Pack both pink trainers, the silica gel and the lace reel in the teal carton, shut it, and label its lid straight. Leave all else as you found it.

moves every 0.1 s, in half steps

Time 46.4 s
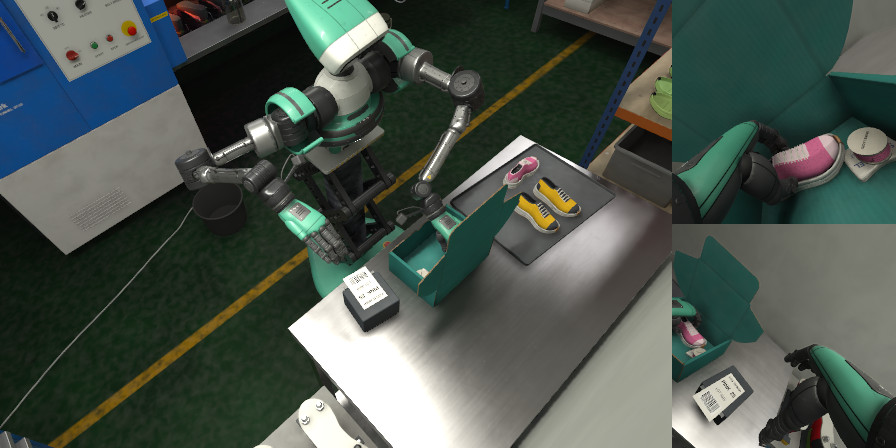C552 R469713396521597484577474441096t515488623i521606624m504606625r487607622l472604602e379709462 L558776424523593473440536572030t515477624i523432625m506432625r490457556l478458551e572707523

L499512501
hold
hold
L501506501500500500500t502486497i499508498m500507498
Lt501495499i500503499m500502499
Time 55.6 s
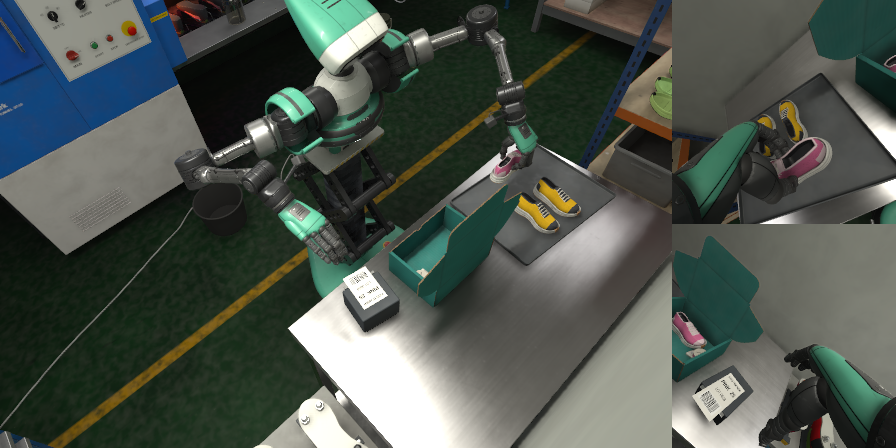C552 R469713396521597484577474441096t515488623i521606624m504606625r487607622l472604602e379709462 L604750491486598515432479570029t515476624i523433625m506431625r490458556l478459551e593693588

L420500427500502500500e501476424
L422498425e497476425
L422500425499502501500e491480419
L422500425e487484417
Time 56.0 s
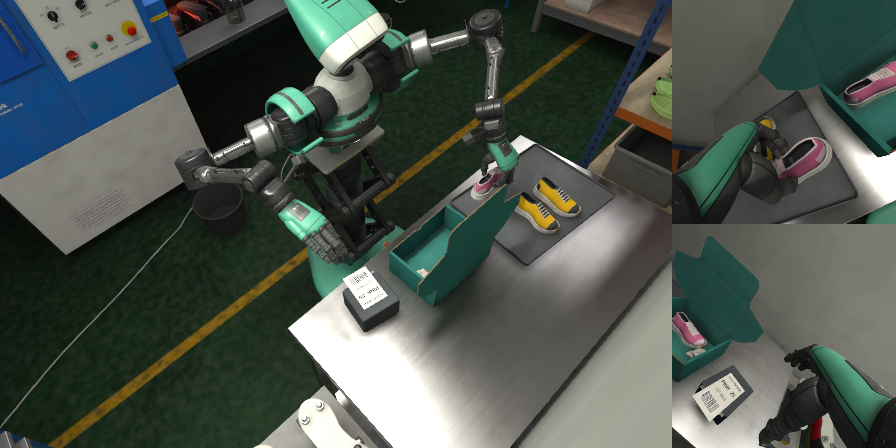C552 R469713396521597484577474441096t515488623i521606624m504606625r487607622l472604602e379709462 L589750477486598516433479571029t515476624i523433625m506431625r490458556l478459551e592688571

L421500428e483490416
L421498428500502500500e476488414
L421498428e469490412
L420500427e465494416
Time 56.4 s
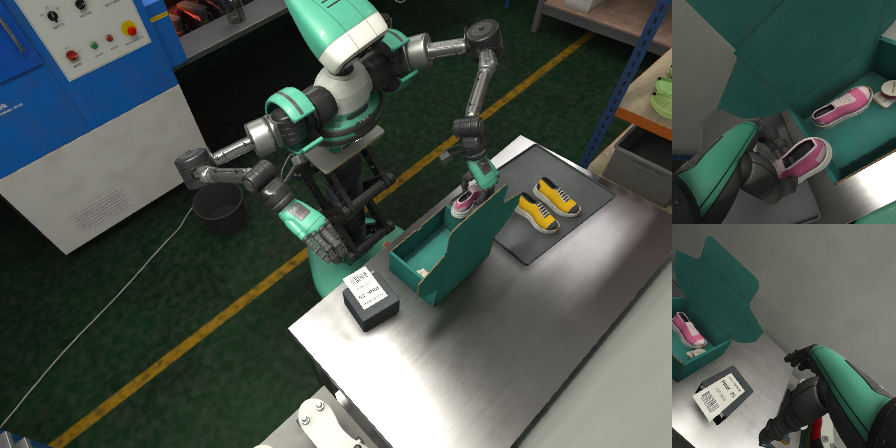C552 R469713397521597484577474441096t515488623i521606624m504606625r487607622l472604602e379708463 L570750459486598516434479572029t515476624i523433625m506431625r490458556l478459551e587686552

L420502427e459500416
L422498425499502501500e452500417
L423498427e447504421
L423502430e443508425
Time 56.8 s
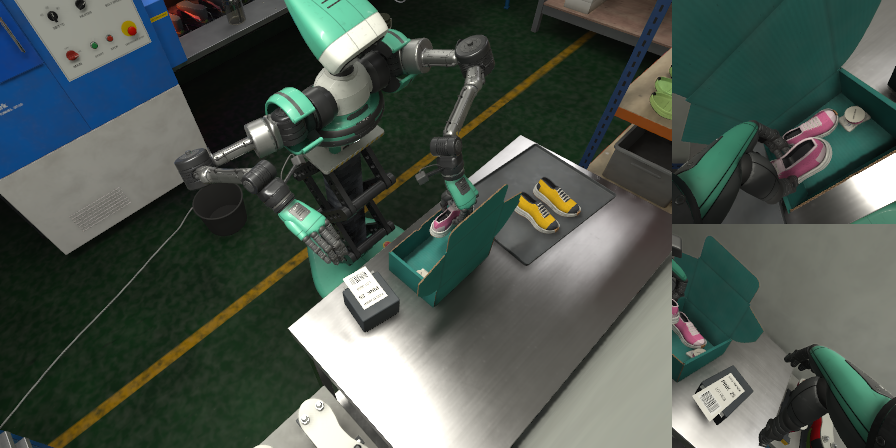C552 R469713396521597484577474441096t515488623i521606624m504606625r487607622l472604602e379709462 L553750443486598516434478572029t515476624i523433625m506431625r490458556l478459551e576686534

L430516437499502499500e444516432
L443536449e452524444
L469566474e475530466
L492590500499502501500e499538487
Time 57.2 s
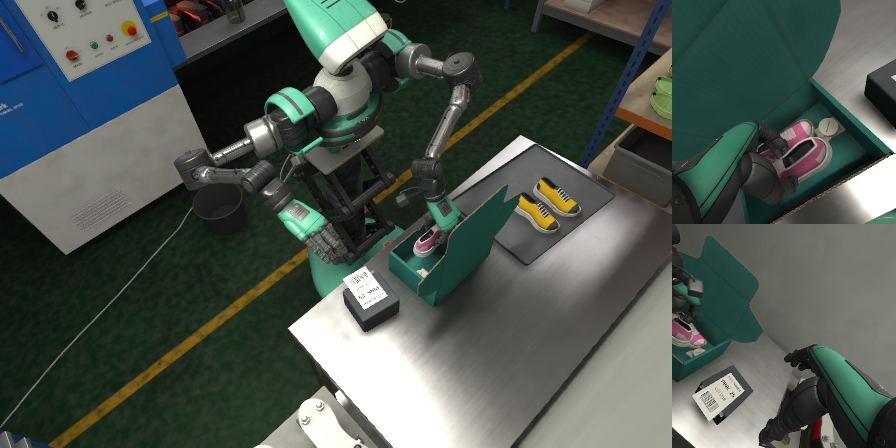C552 R469713396521597484577474441096t515488623i521606624m504606625r487607622l472604602e379709463 L543761434487598517435479573029t515476624i523433625m506431625r490458556l478459551e566691522

L504590510e509540495
L505576509e506536495
L504556507e504524499
L500540506
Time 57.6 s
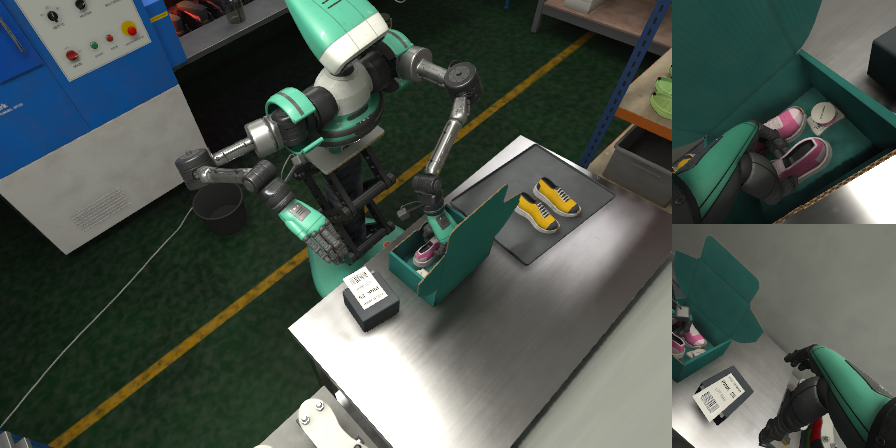C552 R469712396521597484577474441096t515488623i521606624m504606625r487607622l472604602e379709462 L544776435486598516436479574029t515476624i523433625m506431625r490458556l478459551e568698521

L500520503
hold
hold
hold
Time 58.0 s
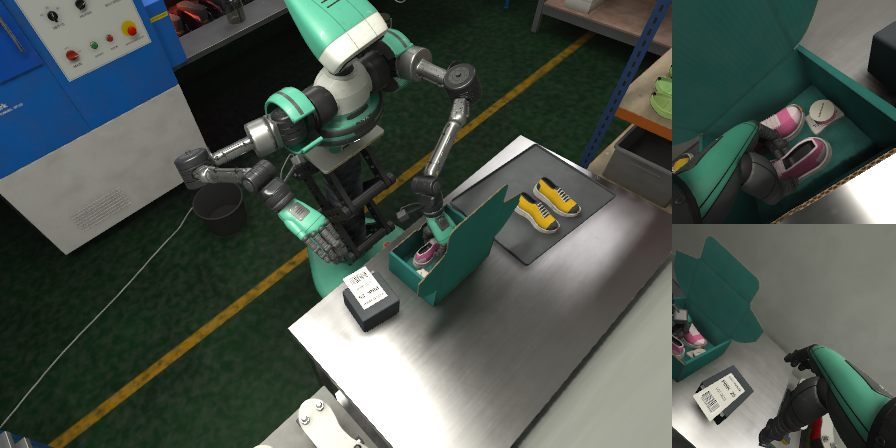C552 R469713397521597484577474441096t515488623i521606624m504606625r487607622l472604602e379709463 L544777435486598516436479574029t515477624i523434625m506432625r490458556l478459551e568699521

R531492507496502496500 Lt500485497i500506499m500507498r500499500
R563486516492502491500 L501500501t500495499i500502499m500502499
R588482523489502488500 L501498501t500501500i500499500m500499500r500501500
R599478526489504485500 L501492501t500501500i500498500m500499500r500501500
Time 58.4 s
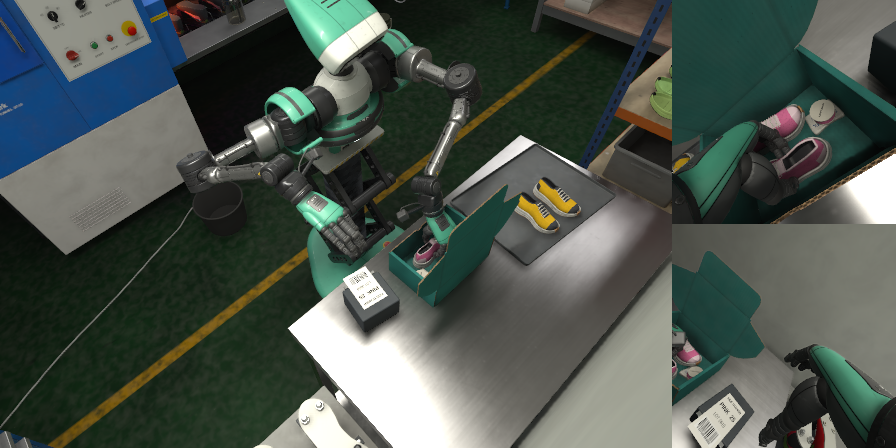C552 R483710400527594479574466442096t515488623i521606624m504606625r487607622l472604602e382708458 L544777436486598516436479574032t515479624i523432625m507431625r490458556l478459551e568699521

R602476526488504484500 L500470500497498503500t500501500i500498500m500498500
R602476526485504484500 L500442500495496507500t500501500i500498500m500498500
R601476528485504484500 L499416501494496508500t500505500i500493500m500494500r500500501l500501501e513462520
R602476529488504484500 L499400501492494510500i500492500m500494500r500502503l501502503e514458525
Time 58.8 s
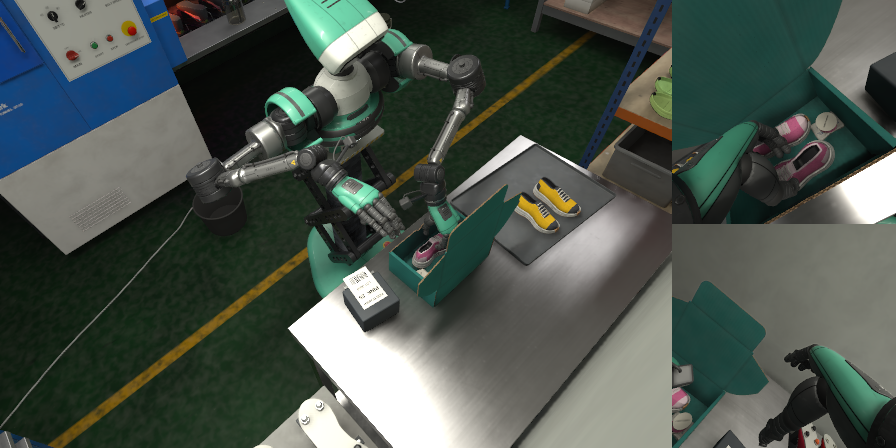C552 R506704405536588469567452443096t515488623i521606624m504606625r487607622l472604602e392706448 L543763435482598511435479573040t515482624i523427625m507426625r490458557l478459551e570694524

R602478529488504484500 L508394509491490514500r500501506l500502505e524458538
R604480525487504485500 L519400521488488519500t500501500r500501504l500501503e536464551
R604486519488504487500 L538422539486486523500r500500503l500500502e553478573
R607490514489502488500e591492458 L555448555484486528500r500500502l500499503e565494592
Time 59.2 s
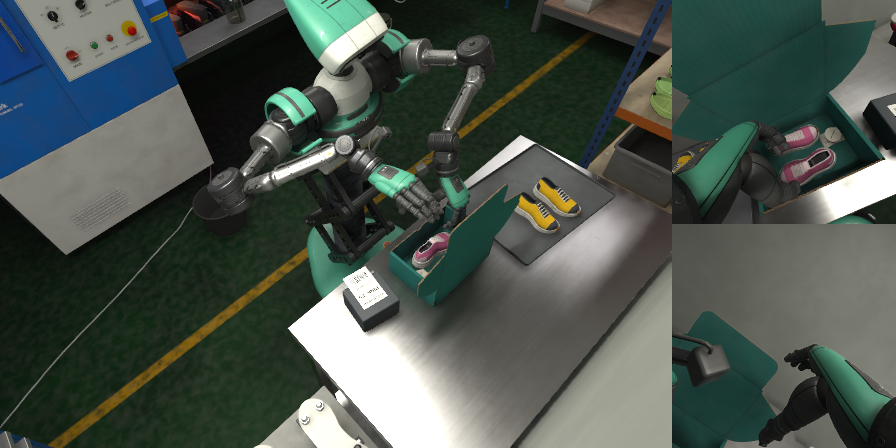C552 R528700410544581461560441446096t515488623i521606624m504606625r487607622l472604602e409705436 L548744441467594499431476569046t515484624i523423625m507423625r490460562l478461555e578687535

R609500507492502491500e595494465 L566472564483484529500r500500502
R608510500493500493500 L570484569482482527500r500500502
R595526495493500493500 L570492569482482527500r500500502l501500501
R577538495491500490500 L569492567482484527500r500500502
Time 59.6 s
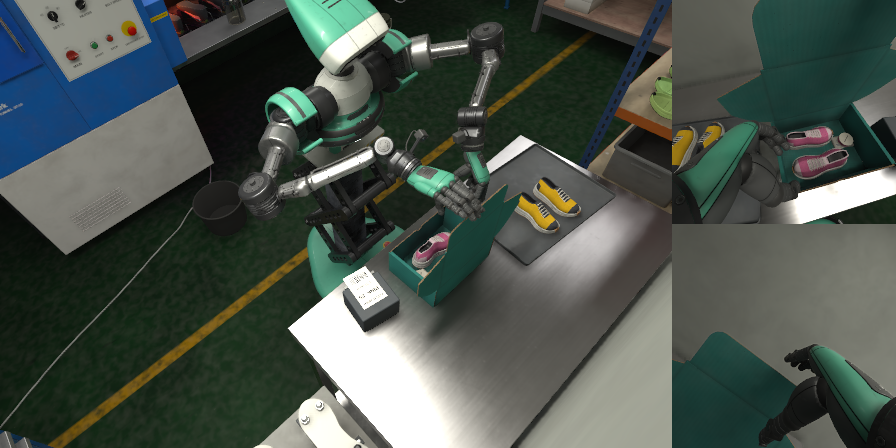C552 R551704409548576457557435449096t515488623i521606624m504606625r487607622l472604602e429705430 L562741455450584481428471563046t515484624i523423625m507423625r490460564l478460558e591691559

R541546503487500482500 L567492569482484527500r500500502l500501501
R506550516481500476500 L568492566482484527500l500501501e514532611
R482542527476502473500 L566492559482484527500
R470532535475500472500 L566490546482484527500
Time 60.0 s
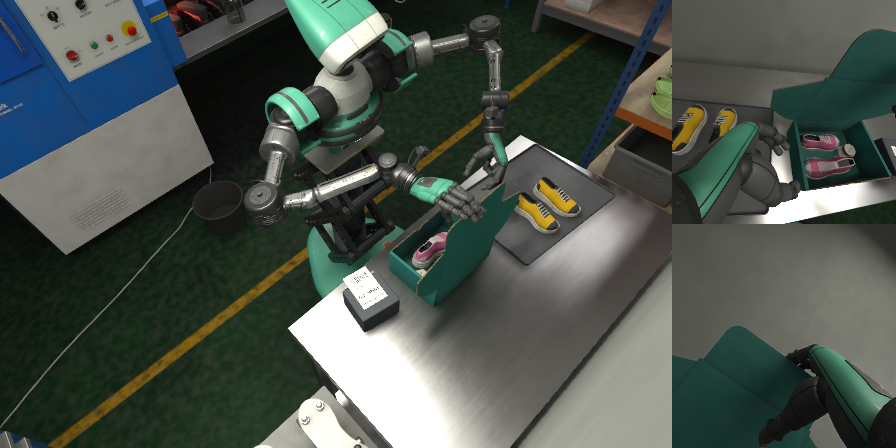C552 R552712413560560446544420460096t515488623i521607624m504606625r487607622l472604602e430713430 L576738467437568463427465559046t515484624i523423625m507423625r490460566l478461559e594699583

R467536535475500472500 L568490525482482527500
R470548532476500473500e473544511 L569490499482482527500
R473562530480500478500i500495502e480540510 L567488469482484527500
R476578524487500485500i500491504e485538511 L565488447483484529500
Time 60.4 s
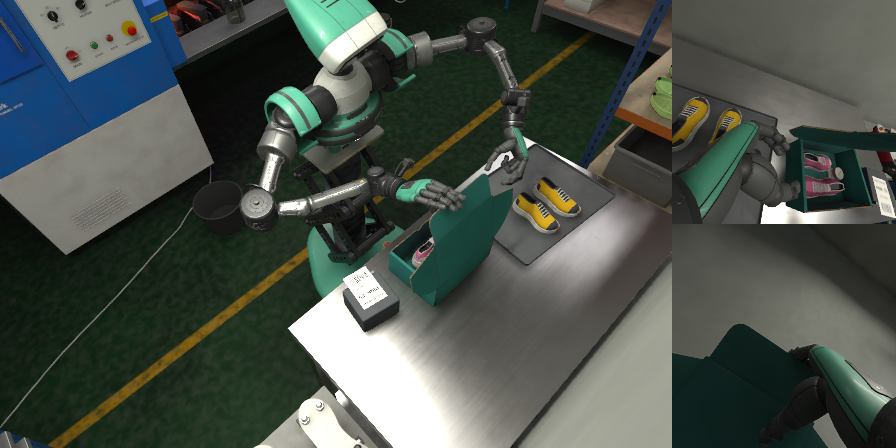C552 R546719422570535438526406476096t515488623i521616619m504606625r487608621l472607600e424722432 L590735465431548446428458556046t515484624i523423625m507423625r490460566l478461559e594704590

R482590516499500499500i500486506 L563488427482484527500
R490590507509500510500i500484506l500497502 L562490417483482526500
R497572500511502515500i500487505 L552492426485484522500e503512444
R500556494511502515500i500492503 L537490445488488516500
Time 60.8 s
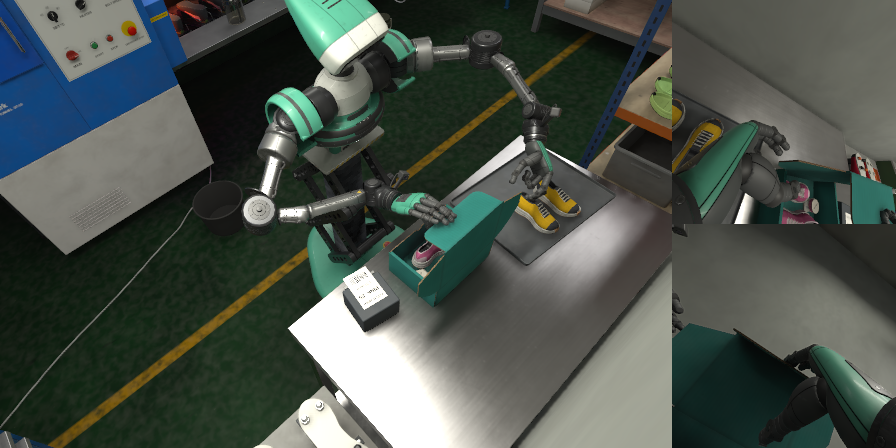C552 R544736424568542440531409472096t515488623i521603625m504606625r487607622l472604602e422728434 L602732449430528434430452553046t515484624i523423625m507423625r490460566l478461559e595708578

R500532494 L519492470494494508500
Ri500496501
R500506497 L501498499500498500500
Ri500499500 L500500500
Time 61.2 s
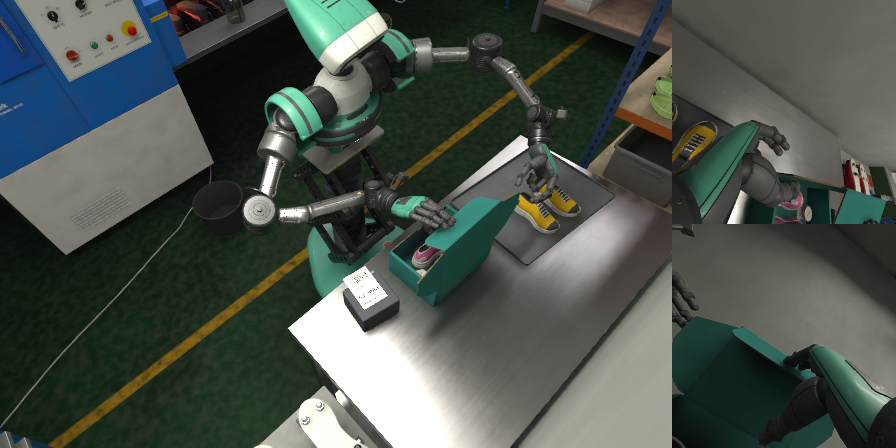C552 R544738424567544440532410470096t515488623i521601626m504607625r487607622l472604602e422728434 L604731447431525432430451553046t515484624i523423625m507423625r490460566l478461559e595709574

Ri500501500
hold
Ri501502499 Lt513494501i501491500m500496501r500500501
Ri501501500 Lt539474494i502471497m500485502r499501513l500501504
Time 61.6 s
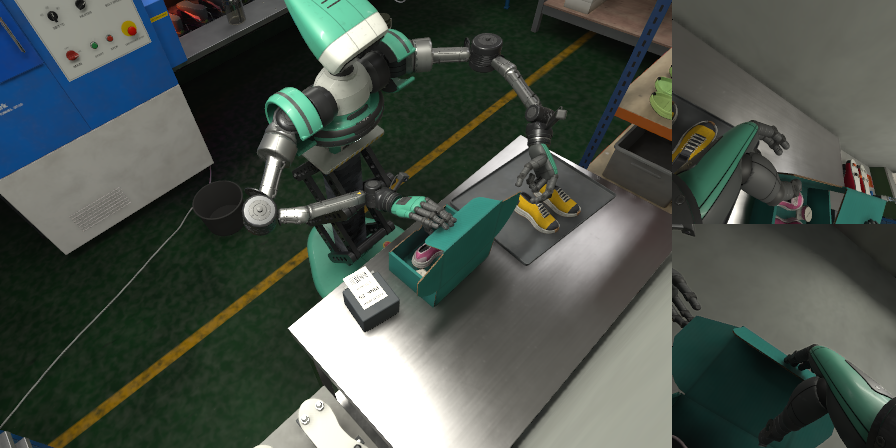C552 R544739424567544440533410470096t515488623i521603625m504607625r487607622l472604602e422729434 L603731447431525432430451553047t523481625i524418625m507421626r490460567l478461559e595709574

Lt552452479i503450484m499449495r496477546l498495526
Ri500501499 Lt539437462i502449476m498434481r492427549l489462544
Lt503435454i501466479m498445475r493397515l485425527
Ri500501499m500498500 Lt487455467i500486489l484423500
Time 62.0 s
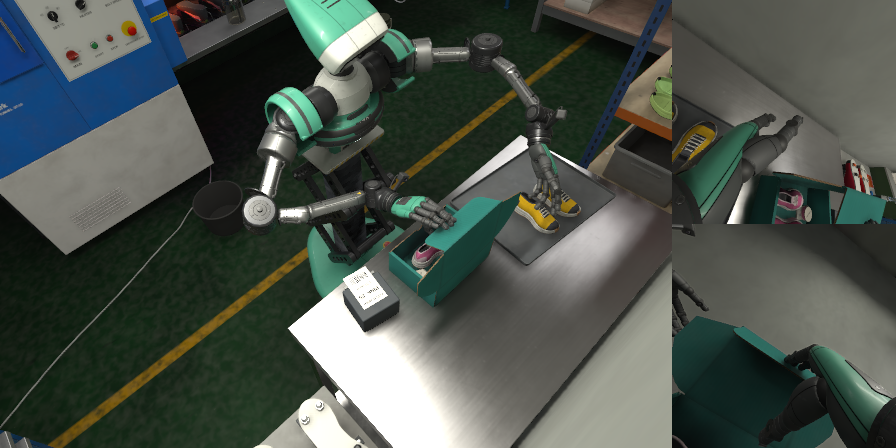C552 R544739424567544440533410470096t515488623i521604625m504608625r487607622l472604602e422729434 L603731447431525432430451553037t568409583i527362603m505352608r482376614l468408604e595709574

Lt487478482i500494493m499490490l487453483
Ri501502499 Lt493494497i500496495r500490490
R500500494503500503500m500498501 Lt497499501r500496496l498496495
R496480496508500503500i501503499 Lt497499501
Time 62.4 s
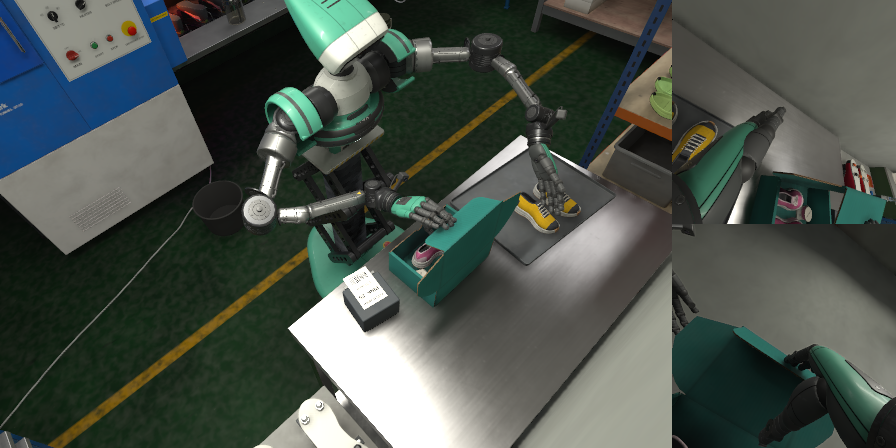C552 R544738424567545441533411469096t515488623i521604625m504607625r487607622l472604602e422728434 L603731447431525432430451553030t557397575i527357597m504347602r482355597l460378587e595709574

R493454498513500502500
R490432498517500501500e485462495 Lt501500500l500499499
R486422499520498498500i500503498m500498500e485458498
R474428492526498498500i499502499e466458504
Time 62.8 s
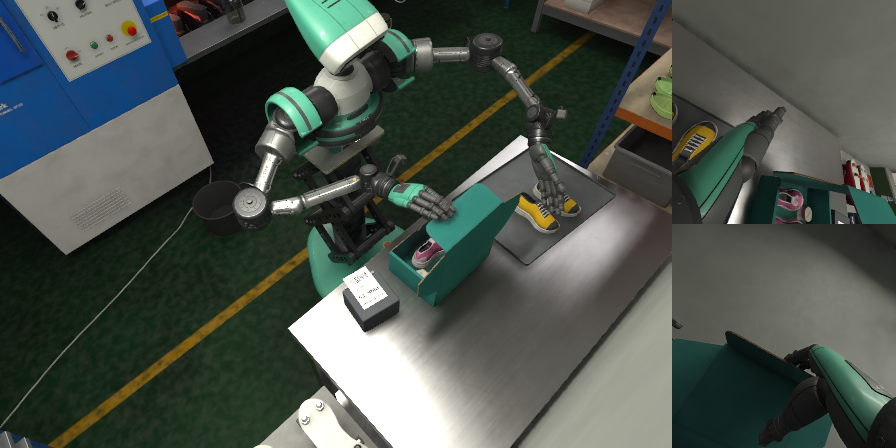C552 R541724424568552449533416458096t515488623i522605625m504605626r487607622l472604602e419722434 L604731447431525432430451553030t558397574i527357597m504347602r482355597l460377585e595709574

R458442484531496499500i499501500m500501500e445458514 Lt499500500
R443466473533496497500 Lt498499500
R431490463536496498500
R426502457536496498500 Lt499500500
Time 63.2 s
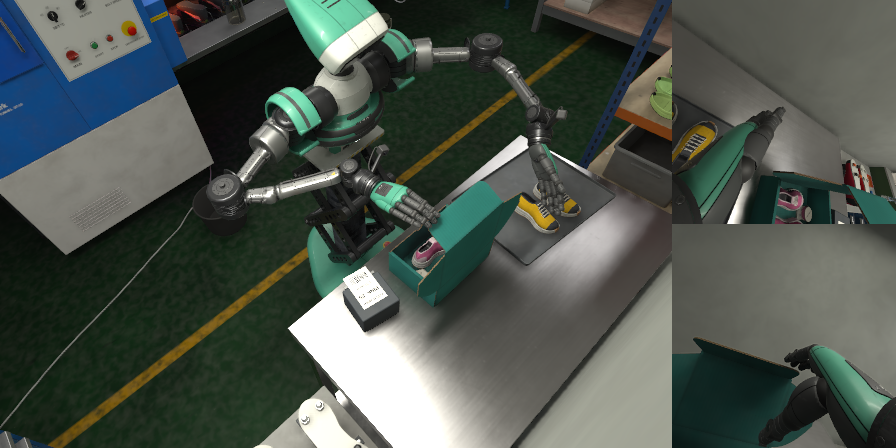C552 R528719418570562465533429438096t515488623i521606624m504606626r487607622l472604602e404714439 L604731447431525432430451553029t556396574i527357597m504347602r482355597l460377585e595709574

R426504457537496496500
R426506457537496496500 Lt499500500
R429504457537496499500
R436506456537496499500
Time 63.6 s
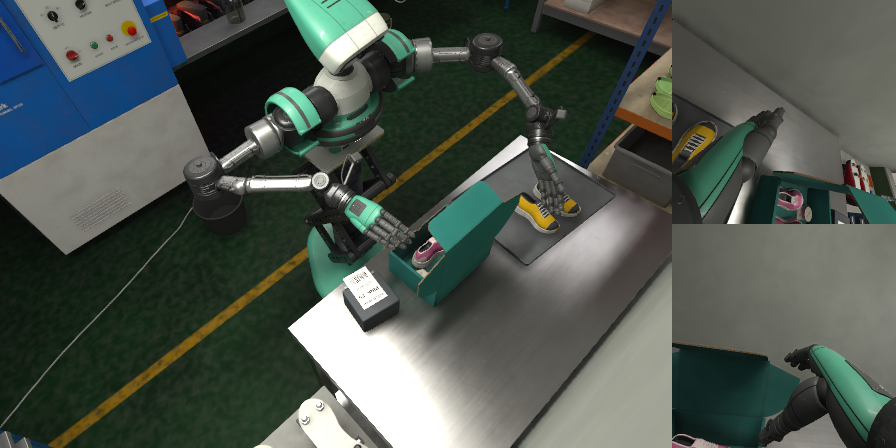C552 R513720409572568486534447422096t515488623i521606624m504606626r487607622l472604602e387707452 L603731447431525432430451553029t555396574i527357597m504347602r482355597l460377585e595709574

R445506458537496496500
R458508457537496496500
R471510456538496498500 Lt501500500
R482512457538496498500
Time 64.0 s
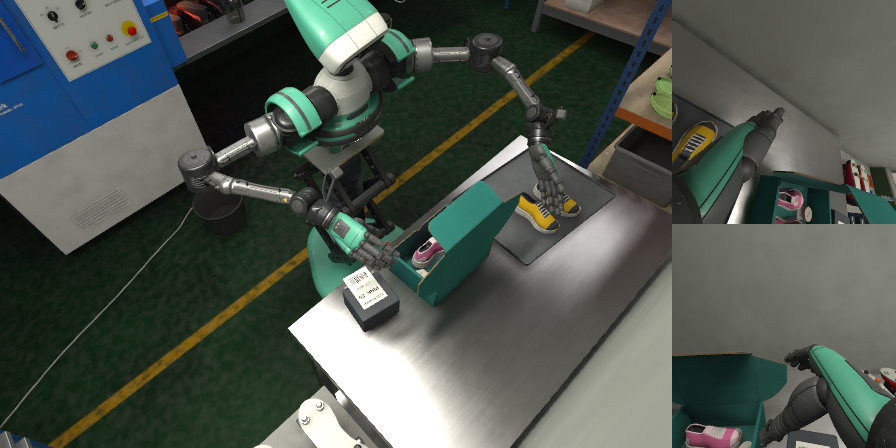C552 R504721400575566506535469412096t515488623i521606624m504606626r487607622l472604602e383705456 L603731447431525432430451553029t556396574i527357597m504347602r482355597l460377585e595709574

R492512459538496498500
R502512460537496496500
R509512459536496498500
R515512460536496498500
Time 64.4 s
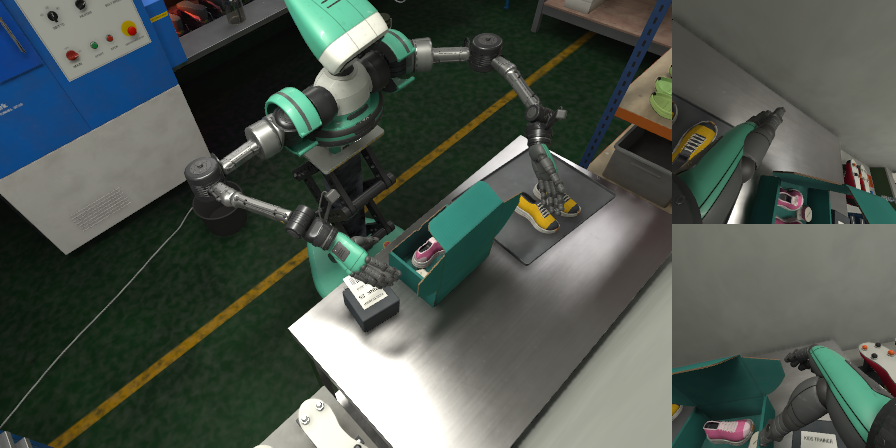C552 R505724392575560526538493408096t515488623i521606624m504606626r487607622l472604602e388707451 L603731447431525432430451553029t556396574i527357597m504347602r482355597l460377585e595709574

R520512460537496496500
R526514460537496496500
R529516460536496498500
R532516461536498498500e560518462
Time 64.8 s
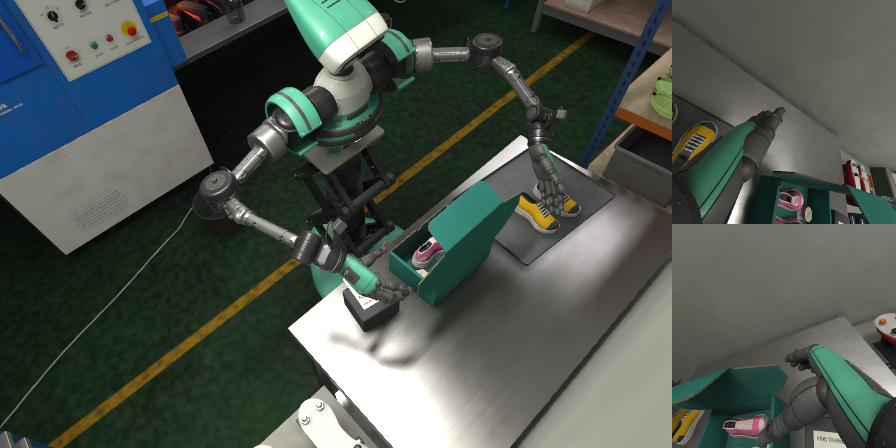C552 R511727384576548544541518411096t515488623i521606624m504606626r487607622l472604602e399712442 L604731447431526432430451552029t556396574i527357597m504347602r482355597l460377585e595709574

R532514461536498498500e564514464
R532514461536496498500e570516467
R532518461536496498500e575518470
R533516462536498498500e578512473
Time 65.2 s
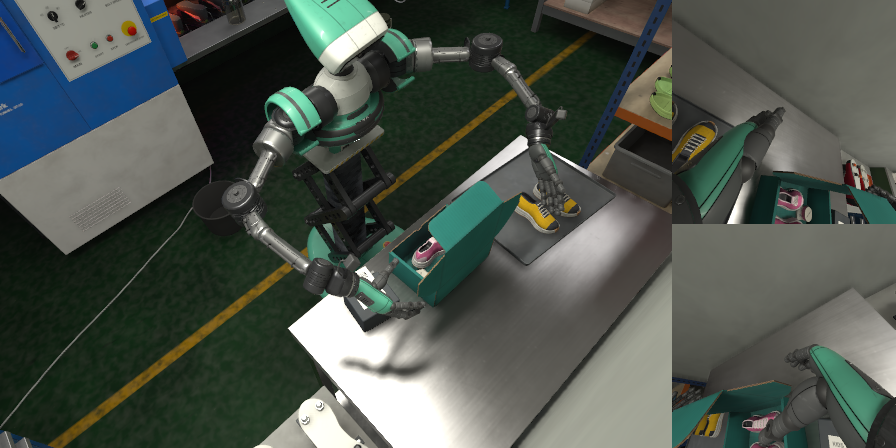C552 R518730376575533558544540420096t515488623i521606624m504606626r487607622l472604602e415716434 L604731447431525432430451552029t556396574i527357597m504347602r482355597l460377585e595709574

R529514466531498499500
R518508478518498500500
hold
R497498500501502499500
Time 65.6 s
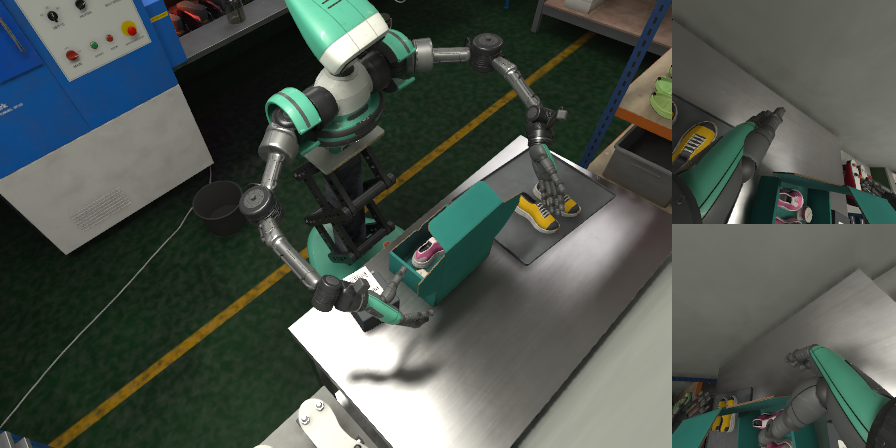C552 R521731372574525562546549426096t515488623i521606624m504606626r487607622l472604602e426717431 L604731447431525432430451553029t556396574i527357597m504347602r482355597l460377585e595709574

hold
hold
hold
Rt514509502i501506498m500503499
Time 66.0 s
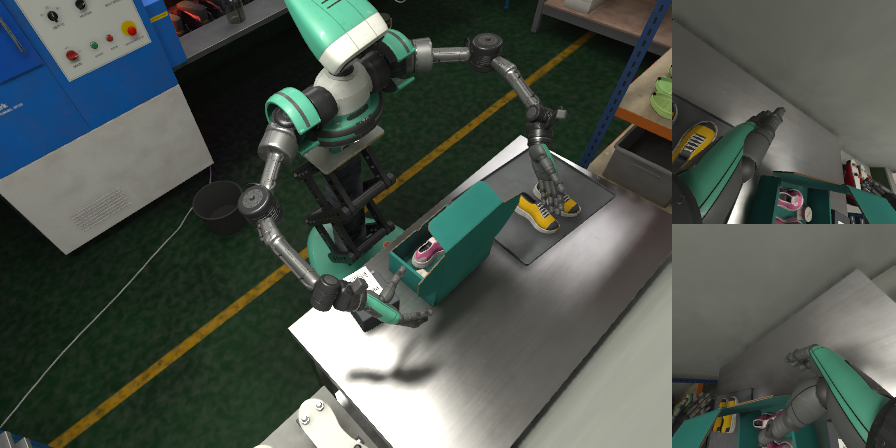C552 R521731372575524562545549426096t515488623i521606624m504606626r487607622l472604602e426717431 L604731447431525432430451553029t556396574i527357597m504347602r482355597l460377585e595709574

Rt545536498i502514494m500512497r499506498l499502499
Rt559566481i504528483m500531489r498516493l497504498
Rt542586461i505531476m500540481r496531483l493511492
Rt503582453m500528484r496525485l490517485
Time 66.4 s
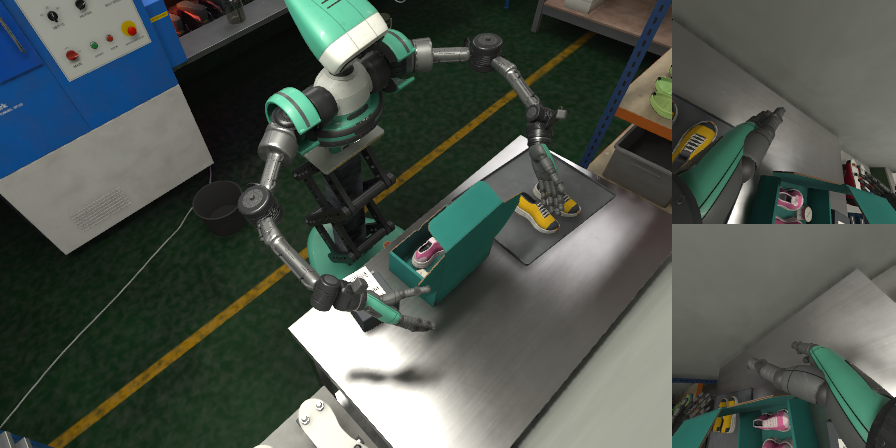C552 R521731372575524562545549426061t580563598i525636606m504643612r485631611l467611598e426717431 L603731447431525432430451553029t556396574i527357597m504347602r482355597l460377585e595709574

Rt482554467r497520484l492513488
Rt479526486m500507493l495507492
Rt489508496r499505494
Rt493503500r500502497l499502497
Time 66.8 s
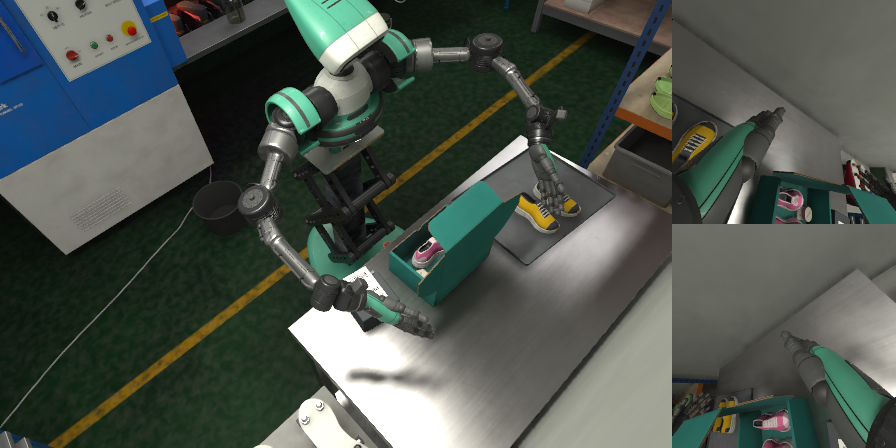C552 R521731372575524562545549426029t558603575i526640602m504653602r482644599l461620589e426717431 L604731447431525432430451553029t556396574i527357597m504347602r482355597l460377585e595709574

B495496500
Rt498501500 B486488499
B478480499
R486496502499500499500 B476478499
